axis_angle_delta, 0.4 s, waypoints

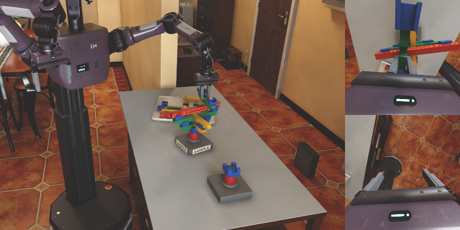R 411 -305 497, 0 0 -100, 0 -100 0, 110. L 544 406 282, 0 0 -100, -45 -89 0, 21. Base. Camera 1534 -796 977, -63 62 -46, 69 72 2

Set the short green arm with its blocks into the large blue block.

right position: 0.0 0.0 0.0
left position: 0.0 0.0 0.0; gripper: 0.0
base: 7.4 -4.0 0.0
